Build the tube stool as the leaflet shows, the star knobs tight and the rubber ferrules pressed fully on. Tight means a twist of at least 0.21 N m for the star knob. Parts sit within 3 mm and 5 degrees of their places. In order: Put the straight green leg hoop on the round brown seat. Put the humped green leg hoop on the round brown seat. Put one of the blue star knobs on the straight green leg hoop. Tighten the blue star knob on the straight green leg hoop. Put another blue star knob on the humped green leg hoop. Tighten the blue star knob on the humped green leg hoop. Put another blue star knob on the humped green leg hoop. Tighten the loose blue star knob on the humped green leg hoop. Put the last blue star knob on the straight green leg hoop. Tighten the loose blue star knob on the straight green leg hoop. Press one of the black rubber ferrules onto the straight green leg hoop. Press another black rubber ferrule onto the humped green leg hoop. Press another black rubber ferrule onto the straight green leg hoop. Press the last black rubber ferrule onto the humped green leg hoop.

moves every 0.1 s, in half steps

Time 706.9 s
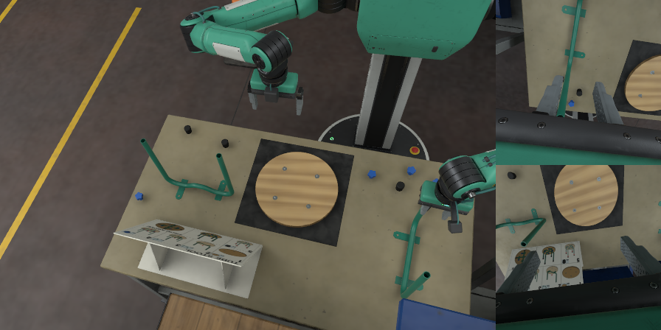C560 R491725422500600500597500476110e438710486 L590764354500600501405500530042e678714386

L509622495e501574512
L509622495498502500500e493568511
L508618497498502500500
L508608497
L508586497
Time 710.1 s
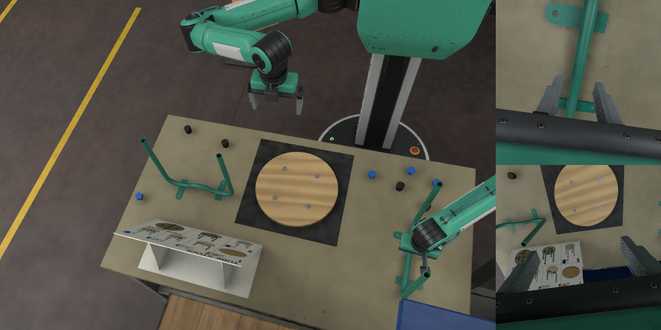C560 R491725422500600500597500476110e438710486 L593842350500600500405500531042e667751395

L504538502
L502542502
L500534500
L502528502
L504524502
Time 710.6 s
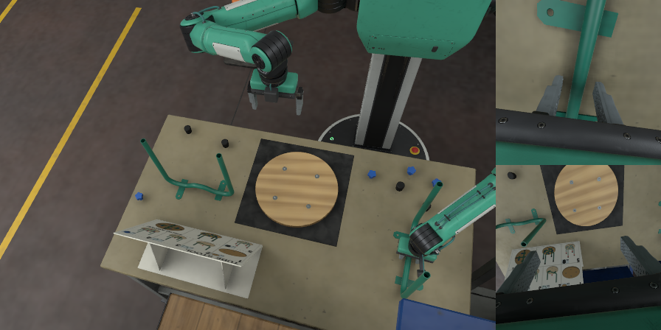C560 R491725422500600500597500476110e438710486 L593852350500600500405500531042e663756398

L502516500
L502510502
hold
L502500502
L502498500500500500467
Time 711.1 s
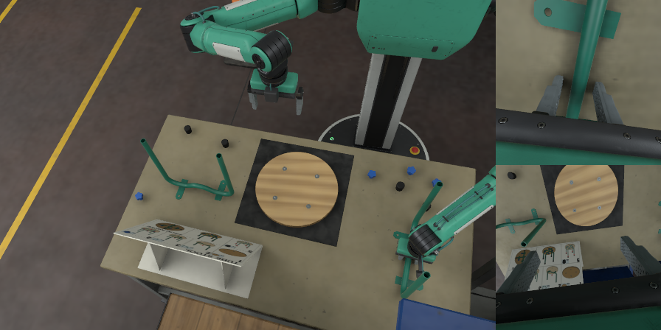C560 R491725422500600500597500476110e438710486 L593854350500600500405500531039e662757399

hold
hold
hold
hold
L502490502
L502480502
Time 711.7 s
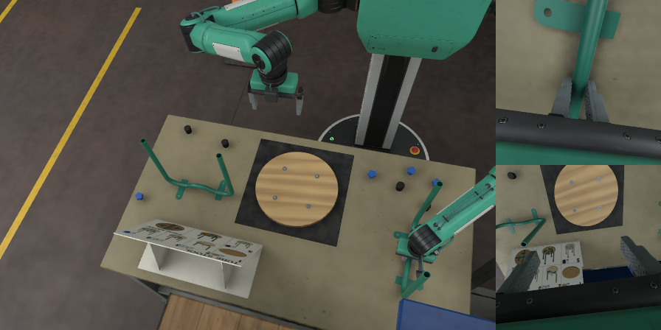C560 R491725422500600500597500476110e438710486 L593854351500600500405500531019e662757399

L502466500
L502458500
L502466502
L502482502
hold
